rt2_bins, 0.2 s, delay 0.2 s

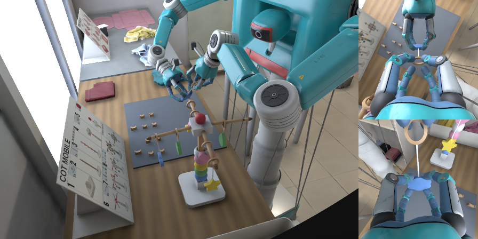R 335 -171 200, -21 82 -53, 78 -18 -60, 32, tips 0 -21 122, 24 0 123, 0 24 123, -24 0 123. L 317 -113 282, 19 -50 -84, -53 -78 35, 22, tips 0 18 123, 18 0 123, 0 -18 123, -18 0 123. Base. Camera 706 624 771, -31 -72 -62, -90 43 -6

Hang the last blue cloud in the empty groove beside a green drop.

0 128 128 128 128 128 128 219 128 128 128 128 128 128 128 128 129 128 128 128 128 128 128 128 128 128 238 128 126 126 125 128 126 128 131 127 131 128 126 128 128 128
